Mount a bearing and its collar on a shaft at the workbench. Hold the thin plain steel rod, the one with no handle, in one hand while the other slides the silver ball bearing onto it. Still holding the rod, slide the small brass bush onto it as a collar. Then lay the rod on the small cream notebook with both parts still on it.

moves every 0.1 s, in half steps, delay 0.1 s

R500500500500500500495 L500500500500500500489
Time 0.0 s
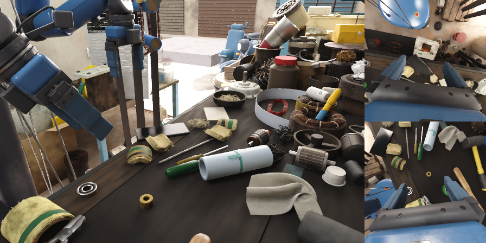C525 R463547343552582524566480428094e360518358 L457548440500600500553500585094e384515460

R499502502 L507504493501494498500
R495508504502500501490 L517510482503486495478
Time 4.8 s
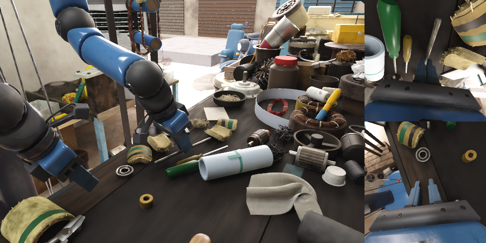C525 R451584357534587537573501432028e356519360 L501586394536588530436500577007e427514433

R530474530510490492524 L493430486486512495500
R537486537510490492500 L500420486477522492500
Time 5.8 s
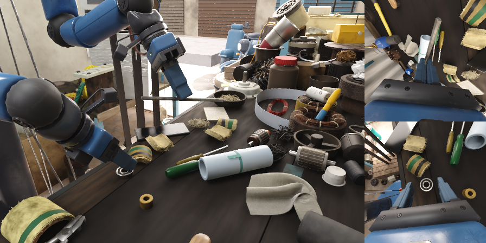C525 R465581370536579549581500441062e367517358 L501548384545583467473548583007e412519450

L498496499498502499500
hold
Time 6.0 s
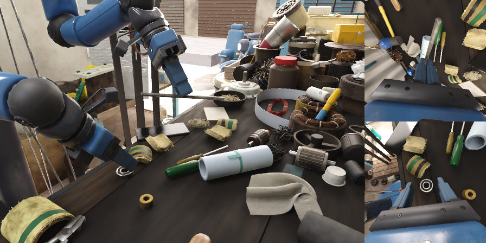C525 R465581370536579549581500441062e367517358 L501547384545582465474549583007e413519450

hold
R501508503
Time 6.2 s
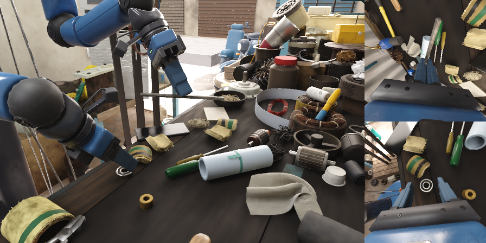C525 R465581370536579549581500441062e367517358 L501547384545582465474550583007e412519450

R504518505
R506526509
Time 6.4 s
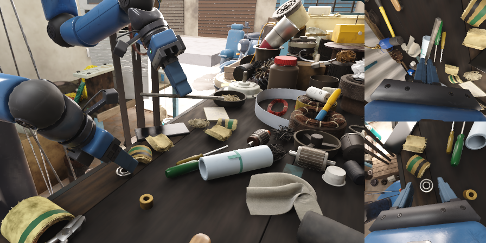C525 R465582371537579549581500441062e368517358 L501547384545582465474550583007e412519450

R506530509
R506524506
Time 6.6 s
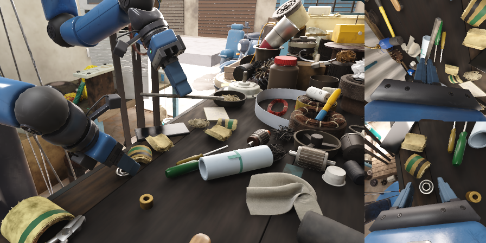C525 R466585372536579549581500441062e369517358 L501547384545582465474549583007e412519450

R505512503
L500498500
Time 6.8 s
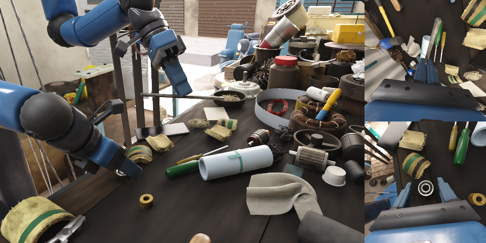C525 R467588372536579549581500441062e370516358 L501547384545582465474549583007e412519450

hold
R497500501501500498460
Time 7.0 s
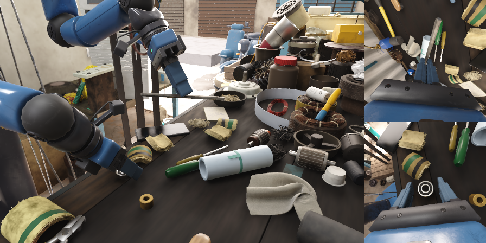C525 R467588372537579549581500441062e371516358 L501547384545582465474549583007e412519450

R497500501500500500460
R500500500500500500460
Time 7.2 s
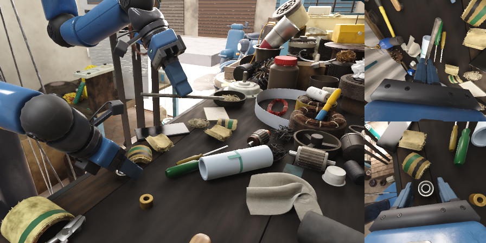C525 R467588372537579550581500441062e371516358 L501547384545582465474549583007e412519450

hold
R500500500500500500460
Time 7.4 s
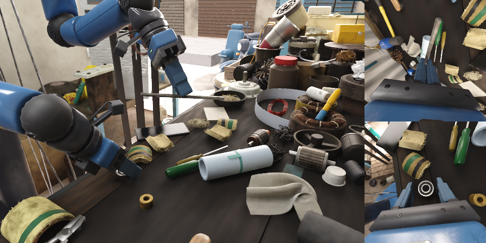C525 R467588372537579550581500441051e371516358 L501547384545582465474549583007e412519450

R500498500500500500460
R500498500500500500490
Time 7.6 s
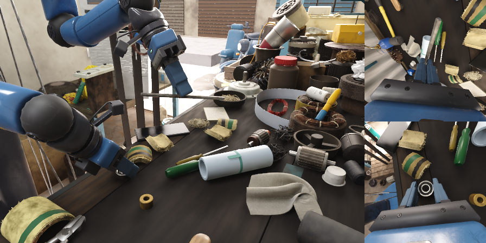C525 R467588372537579550581500441038e371516358 L501547384545582465474549583007e412519450

R500500500500500500490
R500500500500500500490
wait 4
R497492501
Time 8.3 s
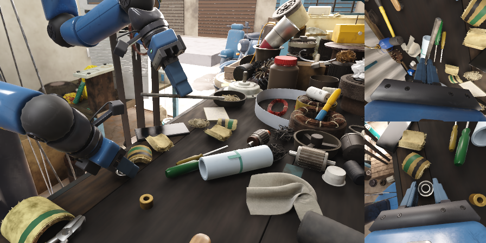C525 R467588372537579550581500441038e371516358 L501547384545582465474549583007e412519450

R497482501500498500500 L500500500499500502500
R497466498503494492500
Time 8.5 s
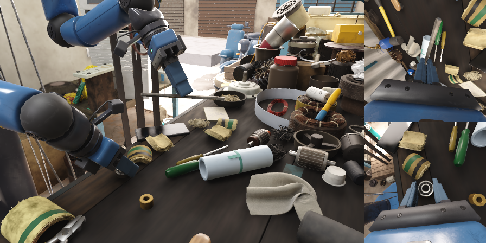C525 R467587372537579550581500441038e370516358 L501547384545582465474549583007e412519450

R497452498507490483500 L499500502
R497446501511486469500
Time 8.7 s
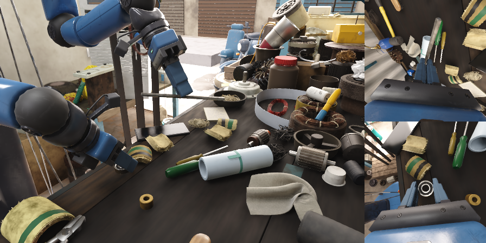C525 R466582372538576552582497443038e369517358 L501547384544582465474550583007e412519450

R498446503512482457500
R498446506512480450500
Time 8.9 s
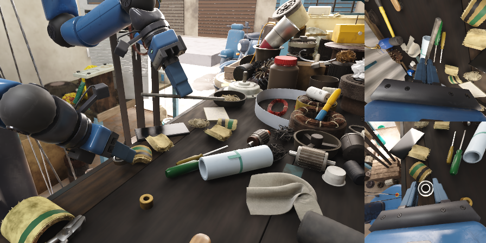C525 R466576372545568557585488448038e365517358 L501547384544582465474550583007e412519450

R497446508513482449500
R496446507511484447500
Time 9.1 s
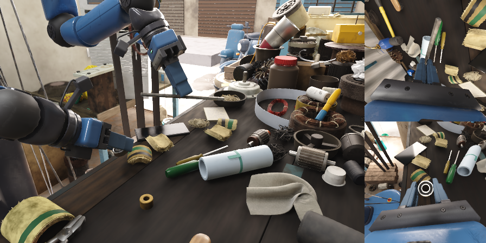C525 R466570373553556564585474454038e362518359 L501547384544582465474550583007e412519450

R494444506510486446500
R493446507507490447500
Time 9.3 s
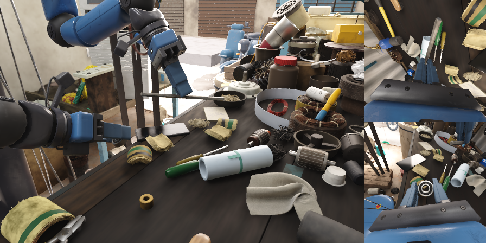C525 R465564374559542569580458457038e359518359 L501547384544582465474550583007e412519450

R493446507507492447500 L500500500
R491444506507496444500
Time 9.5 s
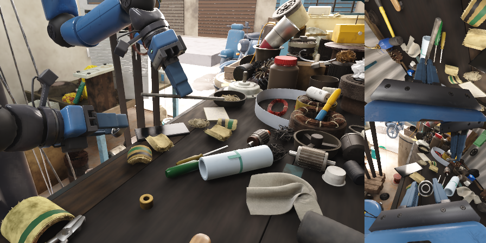C525 R465558374564528572572444459038e356518360 L501547384544582465474550583007e412519450

R492444504507498444500
R497444505505500446500
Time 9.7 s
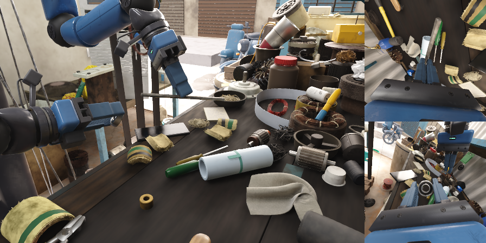C525 R464552375567512573558431458038e355519360 L501547384544582465474550583007e412519450

R503446507504504447500
R516460508504506455500
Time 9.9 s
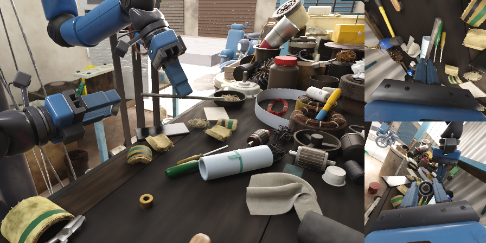C525 R463546375568497573543421456038e354519360 L501547384544582465474550583007e412519450

R528476509505506465500
R528490509502504479500
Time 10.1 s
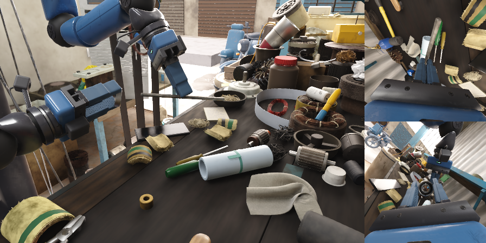C525 R466542376569484571528416454038e356519360 L501547384544582465474550583007e412519450

R518498505
R508500503
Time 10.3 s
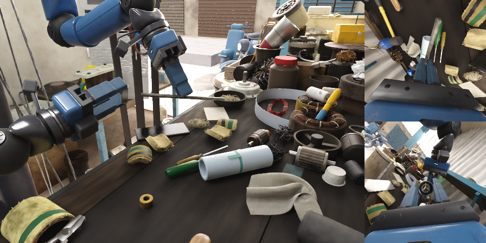C525 R469542377569480570523415453038e360518359 L501547384544582465474550583007e412519450

L499498502
hold
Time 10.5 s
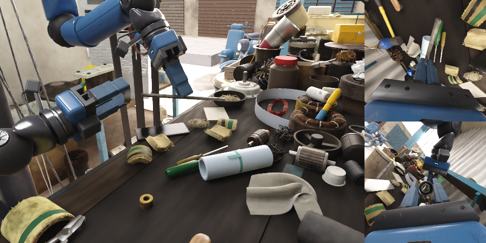C525 R469542377569480570523415454038e360518359 L501547384544582465474550583007e412519450

hold
R505500503
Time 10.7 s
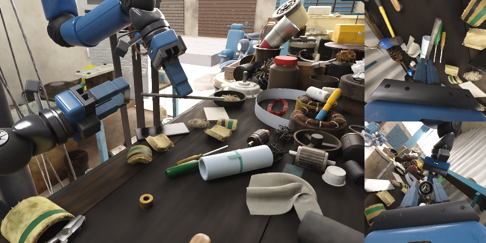C525 R469542378569480570523414454038e360518359 L501547384544582465474550583007e412519450

R513502506500498500500
R520504509
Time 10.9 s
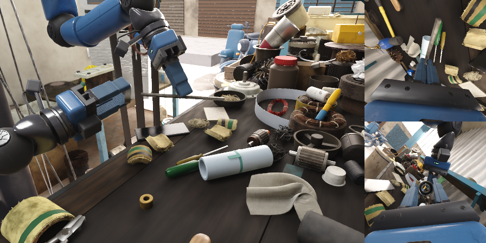C525 R470542378568480570523414454038e361518359 L501547384544582465474550583007e412519450

R526504508
R529504507
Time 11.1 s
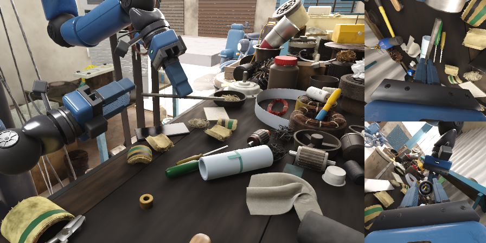C525 R473542379568480571524415454038e363518358 L501547384544582465474550583007e412519450

R530504509
R537504510
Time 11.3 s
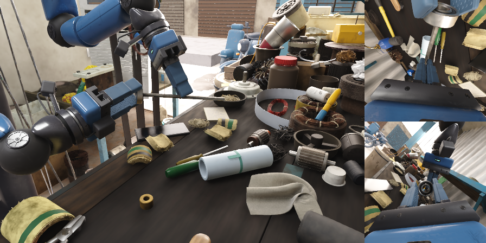C525 R476543380568480571523414454038e367517357 L501547384544582465474550583007e412519450

R544506510
R545508511
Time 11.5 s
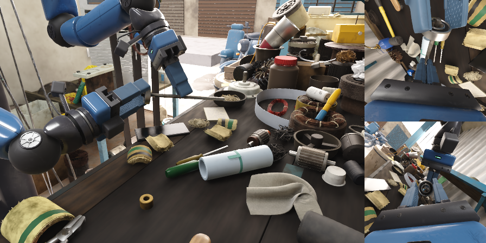C525 R480543381568480571523414454038e371516357 L501547384544582465474550583007e412519450

R544508510
R535508509
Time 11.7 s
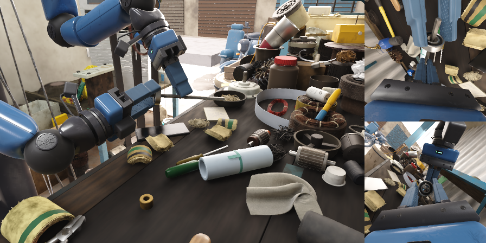C525 R485544382568480571523415454038e378514356 L501547384544582465474550583007e412519450

R526506508
R517504504
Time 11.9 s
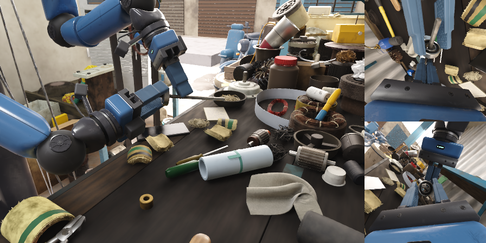C525 R489545383568480571523415454038e383512355 L501547384544582465474550583007e412519450

R509502501
hold
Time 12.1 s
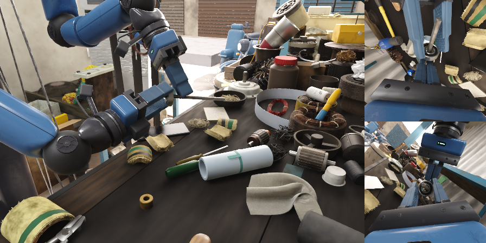C525 R491546383568480571523414454038e387511355 L501547384544582465474550583007e412519450

hold
R500498500500500500519
hold
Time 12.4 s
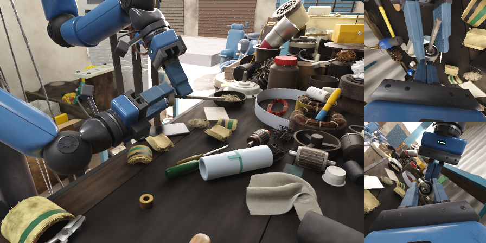C525 R491546383568481571524414454038e387511355 L501547384544582465474550583007e412519450

hold
hold
hold
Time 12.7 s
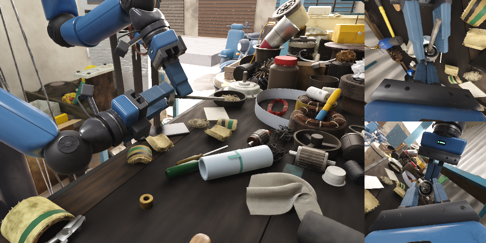C525 R491546383568481571524414454038e387511355 L501547384544582465474550583007e412519450

hold
hold
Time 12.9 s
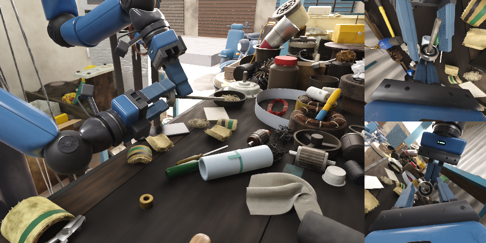C525 R491546383568480571523414454057e387511355 L501547384544582465474550583007e412519450

hold
hold
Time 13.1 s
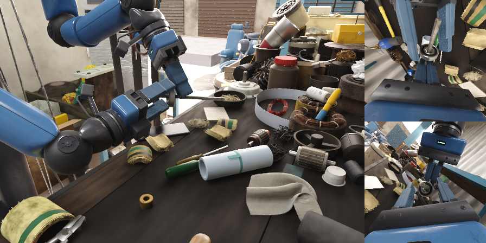C525 R491546383568480571523414454057e387511355 L501547384544582465474550583007e412519450

hold
hold
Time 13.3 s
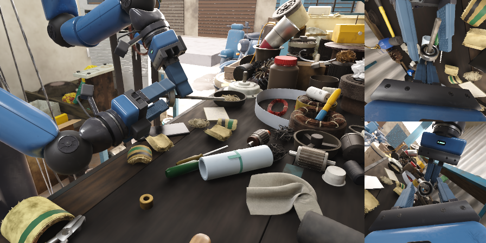C525 R491546383568480571523415454057e387511355 L501547384544582465474550583007e412519450

hold
R494502494
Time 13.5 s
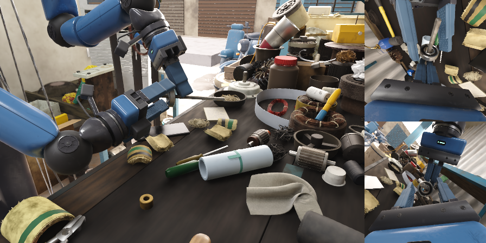C525 R491546383568480571523415454057e387511355 L501547384544582465474550583007e412519450

R490506486501502498500
R481512470
